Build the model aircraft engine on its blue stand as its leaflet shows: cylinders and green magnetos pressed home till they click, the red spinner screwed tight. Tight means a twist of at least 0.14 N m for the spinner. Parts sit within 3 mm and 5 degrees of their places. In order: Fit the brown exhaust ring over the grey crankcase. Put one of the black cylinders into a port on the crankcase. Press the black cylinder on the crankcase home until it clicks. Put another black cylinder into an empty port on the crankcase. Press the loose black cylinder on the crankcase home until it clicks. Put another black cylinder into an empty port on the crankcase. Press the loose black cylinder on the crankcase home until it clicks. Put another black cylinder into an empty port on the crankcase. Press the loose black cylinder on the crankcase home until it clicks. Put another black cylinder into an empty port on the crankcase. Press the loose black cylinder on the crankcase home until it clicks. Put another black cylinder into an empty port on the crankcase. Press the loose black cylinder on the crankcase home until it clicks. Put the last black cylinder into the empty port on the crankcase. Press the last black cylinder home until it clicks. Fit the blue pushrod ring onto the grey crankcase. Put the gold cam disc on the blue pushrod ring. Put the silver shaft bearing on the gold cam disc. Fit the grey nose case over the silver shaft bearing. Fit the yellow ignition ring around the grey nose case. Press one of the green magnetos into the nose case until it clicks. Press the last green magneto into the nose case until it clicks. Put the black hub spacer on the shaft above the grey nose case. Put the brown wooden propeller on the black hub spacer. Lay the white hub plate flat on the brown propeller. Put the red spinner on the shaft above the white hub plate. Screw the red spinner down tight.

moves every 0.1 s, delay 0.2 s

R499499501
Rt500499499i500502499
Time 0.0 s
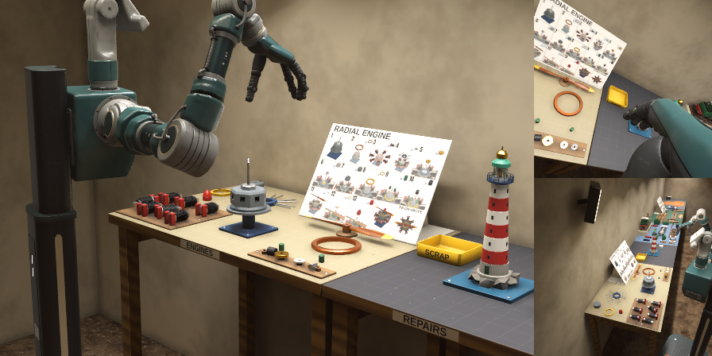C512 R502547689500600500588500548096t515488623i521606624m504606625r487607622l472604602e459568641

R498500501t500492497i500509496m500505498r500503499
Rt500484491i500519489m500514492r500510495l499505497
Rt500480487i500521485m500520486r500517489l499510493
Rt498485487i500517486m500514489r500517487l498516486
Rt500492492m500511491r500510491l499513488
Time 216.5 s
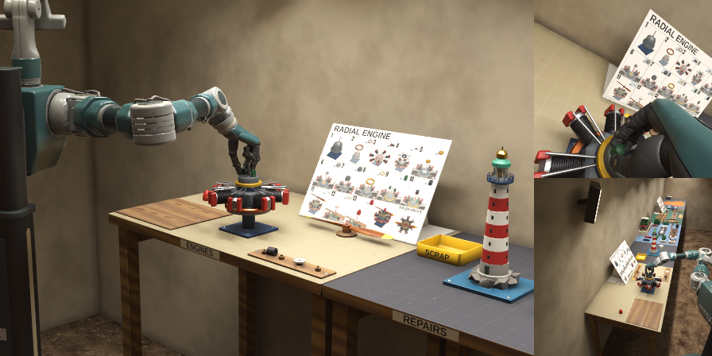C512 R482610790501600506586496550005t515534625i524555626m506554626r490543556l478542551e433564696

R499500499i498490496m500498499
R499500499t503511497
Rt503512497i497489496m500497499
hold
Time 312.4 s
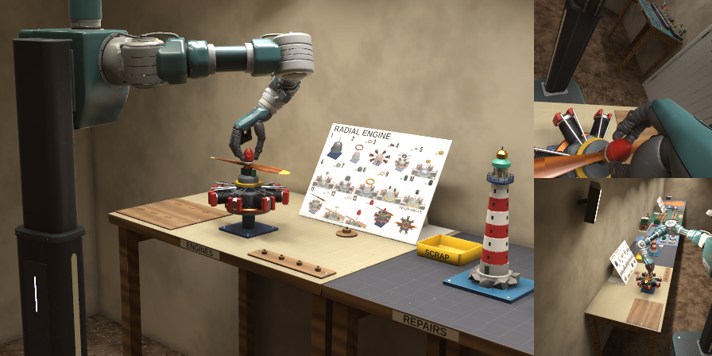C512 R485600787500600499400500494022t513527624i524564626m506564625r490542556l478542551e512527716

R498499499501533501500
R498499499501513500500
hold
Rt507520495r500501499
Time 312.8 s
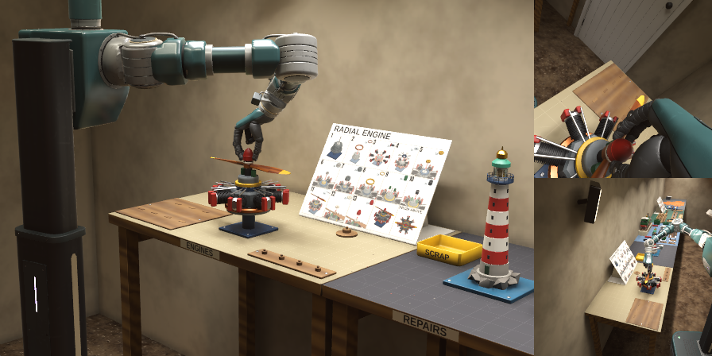C512 R486600787500600500418500558022t512527624i524564626m505564625r490542556l478542551e514527699

Rt505515496i498492497m500495498
R498499499501496500500t502505499i499497499m500498499r500500501
R498499499501492500500t499500500i500501500m500501500r500499501
R498499499500487500500t500499500i500501500m500501500
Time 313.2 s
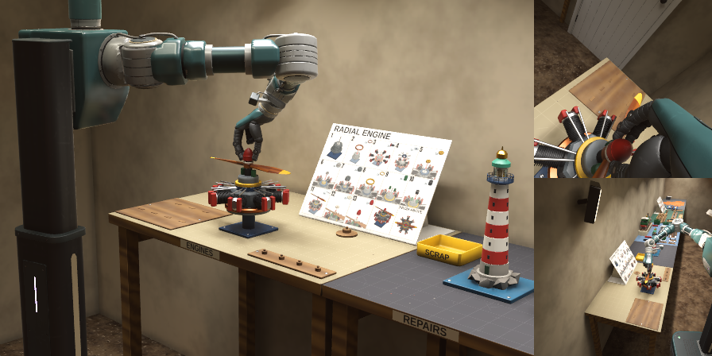C512 R486600787500600500420500560022t513527624i524564626m505564625r490543556l478542551e514527698

R498499499500482500500t500499500i500502500m500502500e500498516
R499499500501474500500t500499500i500503500m500502500
R500499500501465500500t500496499i500507500m500506500r500500501l500499501
R499499500500456500500t501496499r500499504
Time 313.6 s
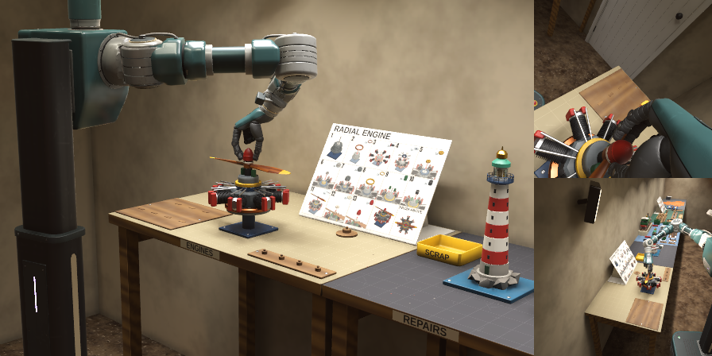C512 R485599787500600500410500544027t513524625i524566625m505566625r490542557l478542551e514527703

R499500500500449500500t502498500i500503500m501503500l500499504
R499499500500446501500r500498504l501499503
R499499500500445500500r500499505l501499506e488497546
R499499499500445500500
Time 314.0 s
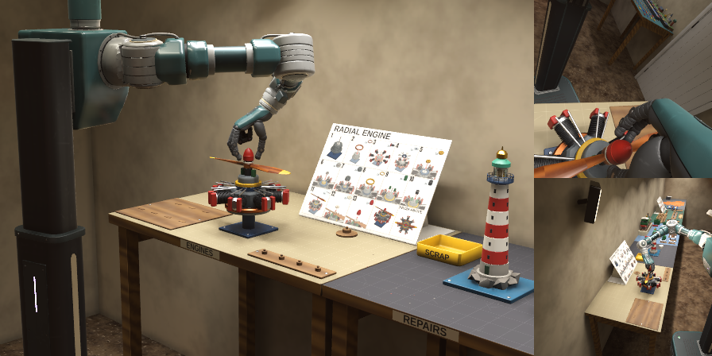C512 R485599787500600501400500493036t513521624i524572626m505572625r490541559l478541552e512528718

R499498499499446500500r500501503l500499504
R499499499499446499500
R500500499500445499500r500500501
R499500499500445500500e491488517
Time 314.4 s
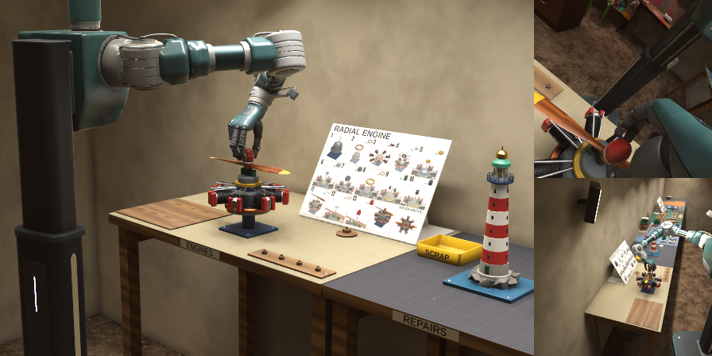C512 R485599787499600500444500417036t515521624i524572626m506572625r490540565l478539559e507527734

R499499499500446500500e491478514
R499499500500446500500
R499499500500445500500e499485498
R500500499500446500500
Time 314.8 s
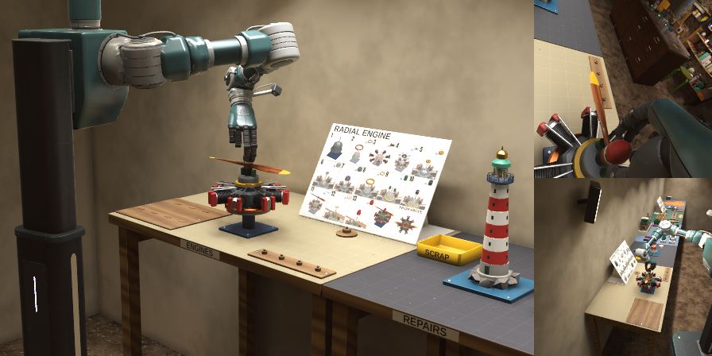C512 R485599787499600500512500401036t515521624i524572626m506572625r490540566l478539559e503521742

R499500499500446501500
R499500499500446501500
R499499500500446500500
R498499500500446500500e515502461
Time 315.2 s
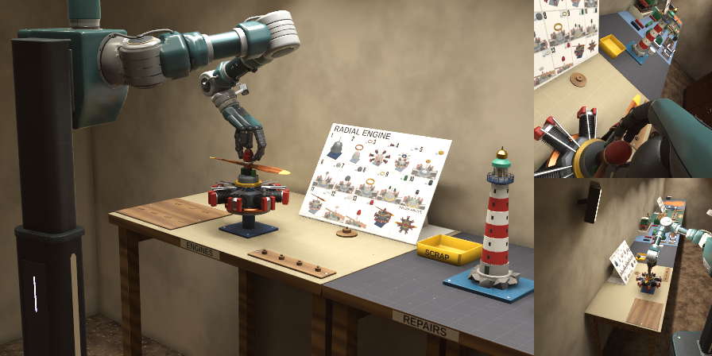C512 R485600787499600500586500449036t515521624i524572626m506572625r490540566l478539559e504516739

R498500500500446500500e519513448
R499500500500446501500e517519440
R499500500500445501500e513520434
R499500500501445501500e507521432
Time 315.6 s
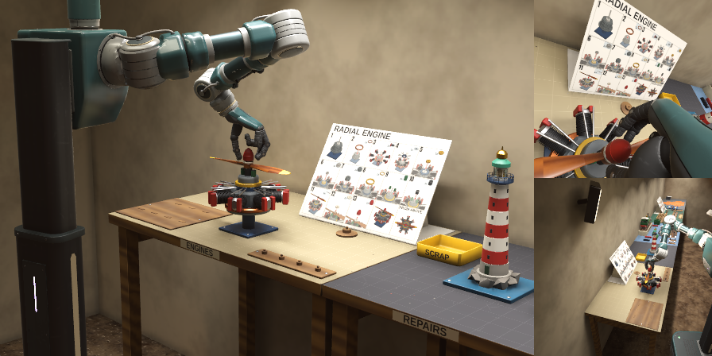C512 R485599787500600499596500527036t515521624i524572626m506572625r490540566l478539559e510516723

R499500500501447501500
R499500500501453501500
R499500501501458501500
R500500501501465501500
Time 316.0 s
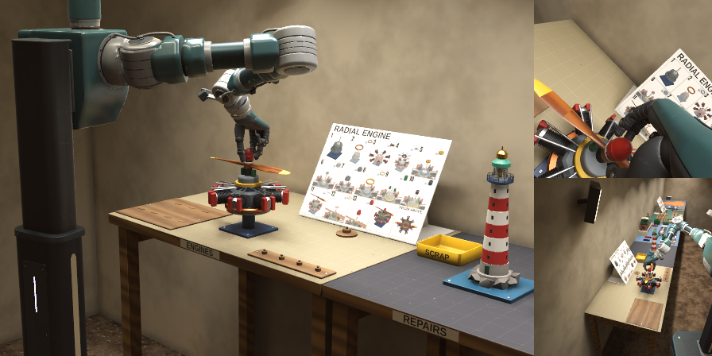C512 R485600787500600499547501588036t515521624i524572626m506572625r490540566l478539559e513523698

R500499501501480501500
hold
R499499499500499500500
hold
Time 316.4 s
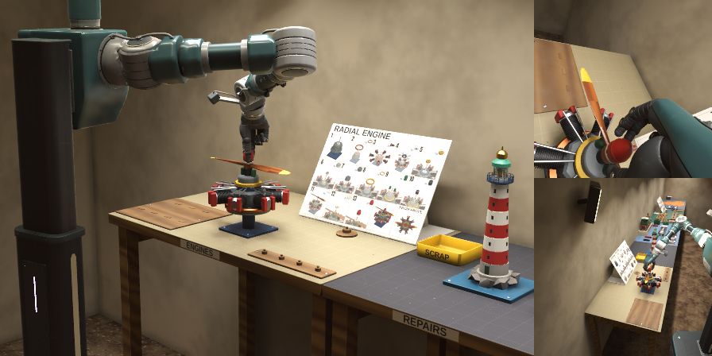C512 R485600787500600500502500600036t515521624i524572626m506572625r490540566l478539559e513523690

hold
R499500500500504500500t500504500i500496500m500497500
R499500500500509500500t500505500i500494500m500496500
R498500500500514500500t500505500i500494500m500496500
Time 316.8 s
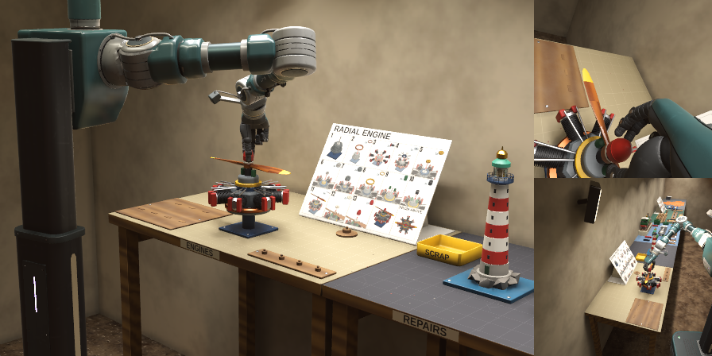C512 R485599787500600500499500600036t515521624i524572626m506572625r490540566l478539559e512523689

R498500499500518499500t500504500i499494500m500496500
R499499499500526499500t501500500i499499500m500496501
R499499499500535499500t501499500m500496500
R499500500500544499500t501505499i499495499m500499499
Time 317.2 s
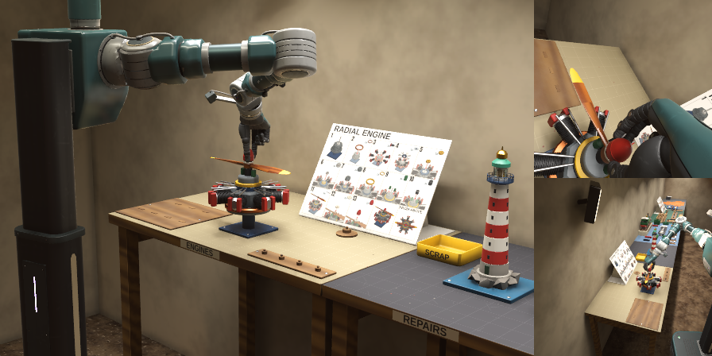C512 R486599787500600500518500598026t514526624i524566626m506567625r490540566l478539559e513524691

R499499500500551499500t501513497i499491498m500497498r500501498l501501498
R498499500500555499500t502519495i499488497m500494497r500500497
R498499500500556499500t503520495m500493498r500500497l501501497e494498558
R499498500500555499500i498489497r500500497
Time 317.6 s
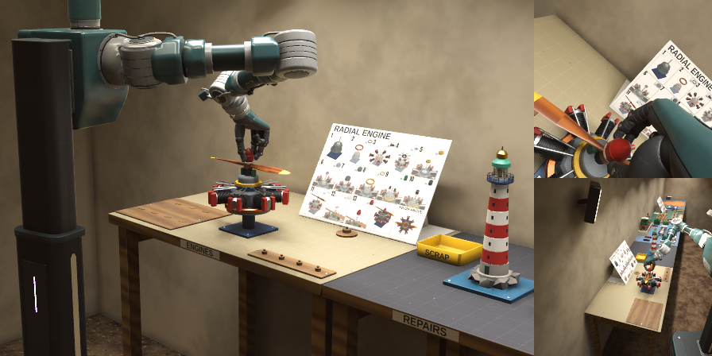C512 R486600787500600500572500570024t514526624i524565626m506565625r490540565l478539559e513525704

R499498500499555499500r500500497l500500498e488503548
R499499500499555499500t505520494r500500497l500500498e487494542
R499499500499555499500t506520494r500500497l500500498e484480539
R499498500500556499500e484476532
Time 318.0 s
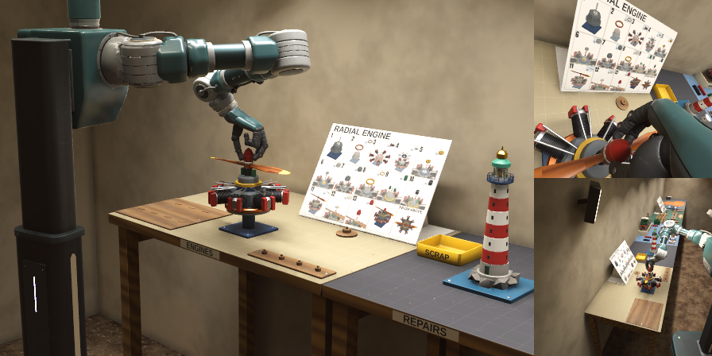C512 R485600787500600500600500496022t513527624i524564626m507563625r490540561l479540556e510526727

R500498500500556499500r500501497l500501498
R500498500500556500500e495504511
R500498500500556500500
R500498500500555500500t507520494r500501499l500501498
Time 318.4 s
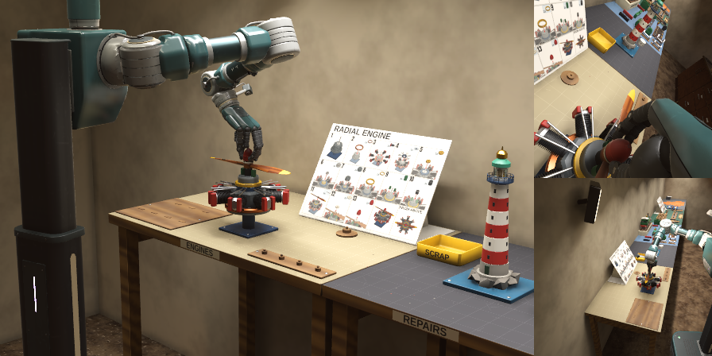C512 R485600787500600500573500432022t513527624i524564626m507564625r490540559l479540554e503520741

R500498500501555500500
R500499499501556500500
R500499499501556500500i498488496r499501499e510505479
R500499499500556500500
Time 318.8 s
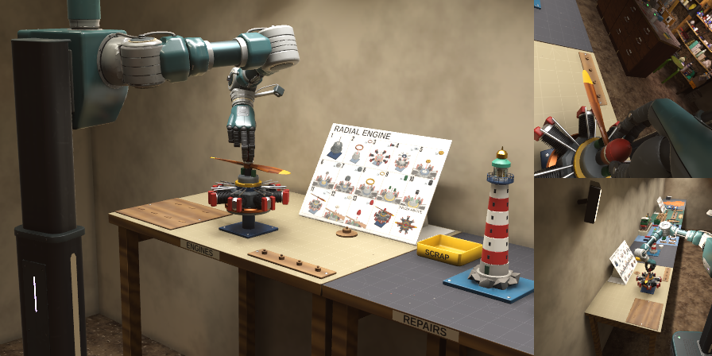C512 R485600787500600500492500400022t513527624i524565626m507564625r490542557l478542551e504525740

R500499499500556500500
R500499499501556500500
R500499498501556500500
R499499498501556500500
